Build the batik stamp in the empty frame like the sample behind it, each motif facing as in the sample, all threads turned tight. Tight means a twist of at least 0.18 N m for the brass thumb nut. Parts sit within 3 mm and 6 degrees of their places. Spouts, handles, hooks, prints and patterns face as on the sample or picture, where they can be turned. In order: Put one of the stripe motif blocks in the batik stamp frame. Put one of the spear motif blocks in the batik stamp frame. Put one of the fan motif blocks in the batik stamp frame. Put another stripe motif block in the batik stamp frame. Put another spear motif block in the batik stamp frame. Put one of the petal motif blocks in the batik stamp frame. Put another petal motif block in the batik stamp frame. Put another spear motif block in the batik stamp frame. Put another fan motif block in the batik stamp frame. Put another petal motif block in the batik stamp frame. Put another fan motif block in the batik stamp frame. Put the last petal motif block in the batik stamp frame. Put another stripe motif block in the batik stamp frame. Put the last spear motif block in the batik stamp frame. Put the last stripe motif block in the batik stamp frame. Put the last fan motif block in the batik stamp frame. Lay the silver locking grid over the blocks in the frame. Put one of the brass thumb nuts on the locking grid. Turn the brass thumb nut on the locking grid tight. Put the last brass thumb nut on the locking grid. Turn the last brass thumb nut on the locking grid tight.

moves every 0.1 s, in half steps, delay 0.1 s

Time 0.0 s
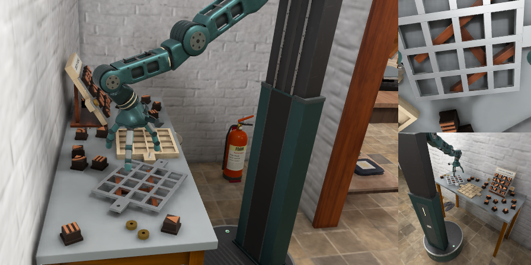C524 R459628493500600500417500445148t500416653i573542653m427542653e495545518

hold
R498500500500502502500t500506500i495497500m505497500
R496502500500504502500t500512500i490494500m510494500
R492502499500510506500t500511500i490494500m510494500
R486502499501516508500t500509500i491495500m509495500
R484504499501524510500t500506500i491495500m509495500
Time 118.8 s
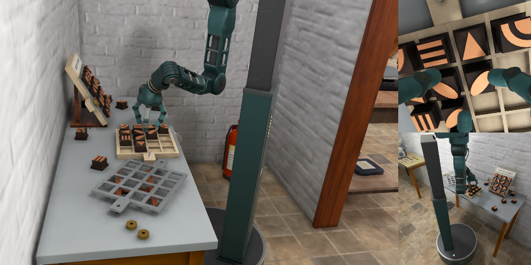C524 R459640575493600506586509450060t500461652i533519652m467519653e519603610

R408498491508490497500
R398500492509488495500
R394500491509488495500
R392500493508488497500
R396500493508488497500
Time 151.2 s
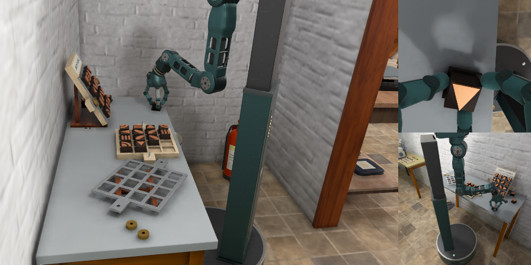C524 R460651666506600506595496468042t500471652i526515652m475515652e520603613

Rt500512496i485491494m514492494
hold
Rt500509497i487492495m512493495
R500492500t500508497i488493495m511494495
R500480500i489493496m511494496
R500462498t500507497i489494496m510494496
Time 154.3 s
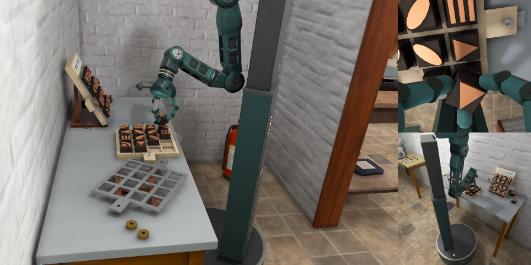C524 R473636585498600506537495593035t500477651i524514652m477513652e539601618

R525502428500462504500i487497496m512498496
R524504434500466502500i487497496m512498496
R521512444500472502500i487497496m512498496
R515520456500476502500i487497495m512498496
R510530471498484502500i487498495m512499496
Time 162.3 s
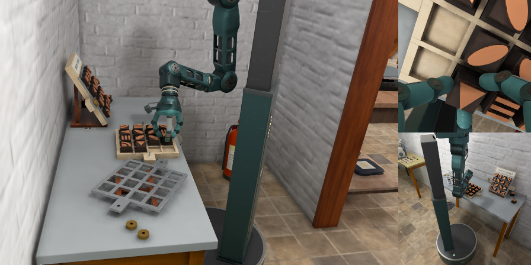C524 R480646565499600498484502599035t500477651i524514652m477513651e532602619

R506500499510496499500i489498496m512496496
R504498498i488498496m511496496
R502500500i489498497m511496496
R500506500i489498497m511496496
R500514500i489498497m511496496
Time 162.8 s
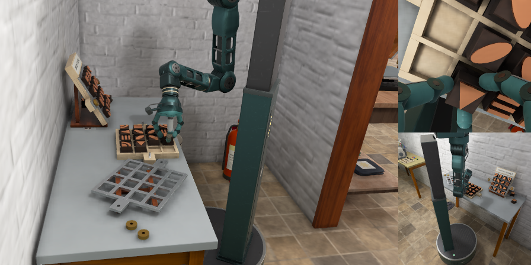C524 R481646565499600502482498598035t500477651i524514651m477513651e530602619

R502516500i488498496m512496496
R502516500i489498496m511497496
R502516500i489498496m510498497
Ri489498497m509498497
Rt500503499m508496498
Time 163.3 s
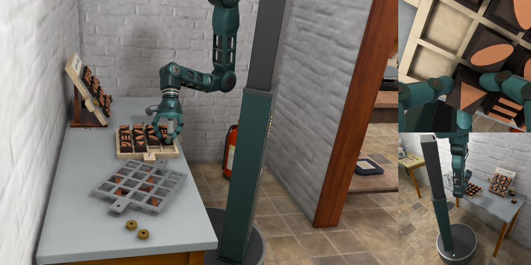C524 R481647565498600502482498598034t500477651i524514651m478513650e531602619

hold
hold
R502506500t500502499
R502498500
R502494500i490494497
R500492500
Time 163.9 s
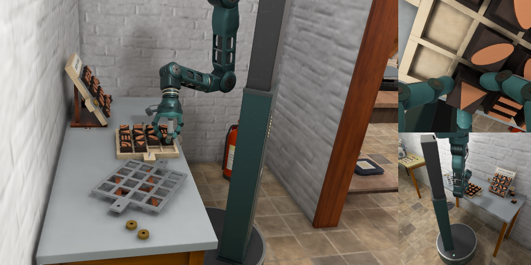C524 R481647565499600502482497598035t500478651i525514651m477513651e531602619

Rm509495497
hold
hold
R500500500
hold
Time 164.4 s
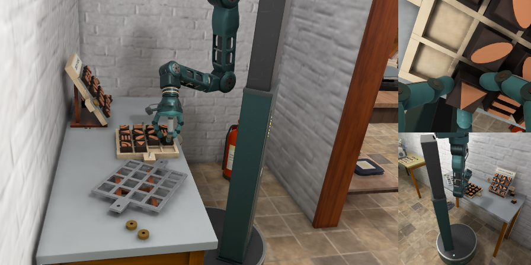C524 R481646565499600502482498598035t500478651i525514652m477513651e530602619

R500500502502498502500
R500500504503496506500
R500506504
R500512502i489495496
R500516500i489495496
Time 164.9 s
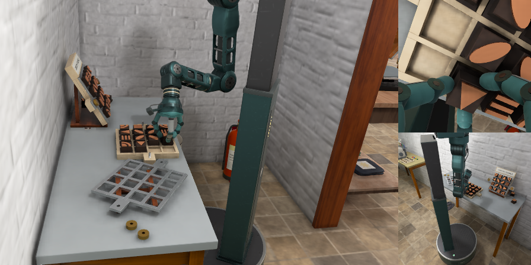C524 R481647565496600503480496598035t500478651i525514652m477513651e531602620

R502518500i490495496
Rt500502499i490495497m509496497
Ri490496498m509496497
Ri490495498m509496497
Ri490495498m509496497
R500512504i490495497m509496497
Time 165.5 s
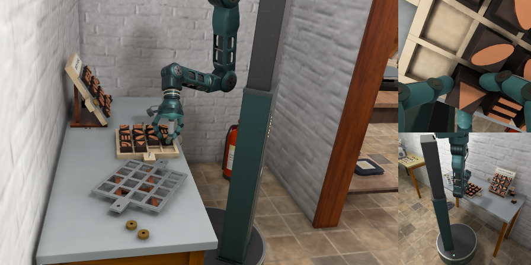C524 R481648565495600503481496598034t500477651i524514651m478513651e531602620

R500504504i490495497m509496497
R500496504i490495497m509496497
R500494502i490495497
R500492502i490495497
Ri490495497
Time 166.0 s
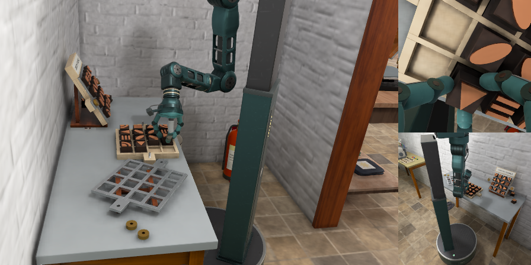C524 R481647565496600504480496598035t500477650i525514651m477513651e531602620

Ri489495497
Ri489495496m510495496
Ri489495496m510495496
Ri489495496m510495496
R498500498i489495496m510495496
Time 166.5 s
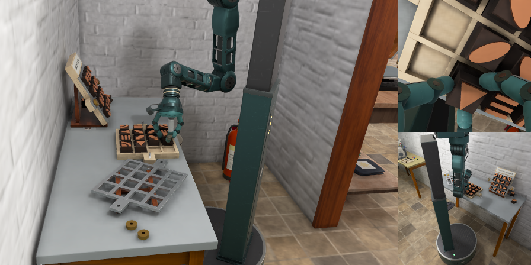C524 R481646565496600504480496598035t500477650i525514652m477513651e531602620

R498500498500498500500i489495496m510495496
R498506498i489495496m510495496
R498512500t500501500i489495496m510495496
R498516500i489495496m510495496
R498516500i490496497m510495497
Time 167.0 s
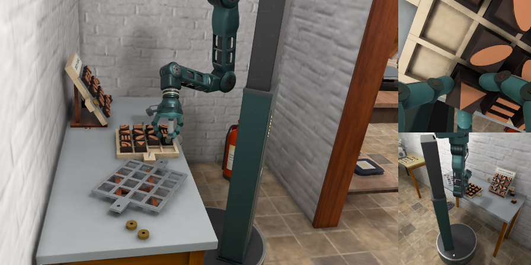C524 R481647565496600503480496598034t500477651i524514651m477513651e530602619

R498514500i491496497m510495496
Ri491496497m510495496
Ri491497497m510495496
Ri491497497m510495496
Ri491497497m510495496
R496502498i491497498m510495496
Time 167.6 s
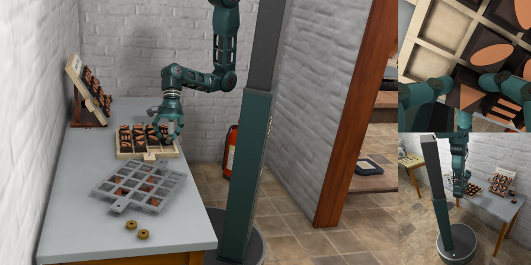C524 R481648565495600503480496598034t500477651i524514651m477513651e531602620

R496494498i491497498
R496490498i490497497
R496488498i490496497m511494496
Ri490496496
Ri490496496
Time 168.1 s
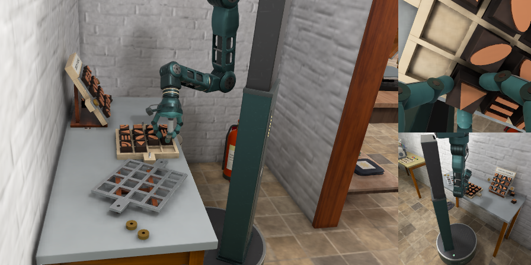C524 R480646565496600503480496598035t500477651i524514652m477513651e530602619

Ri489496496
Ri489496496
Ri490497497m509495496
R502500500t500499500i492498498m507496497
R504502500t500498500i493499498m506497497
R504506500t500497501i494499499m505497498
R502508502t500499500m503498499
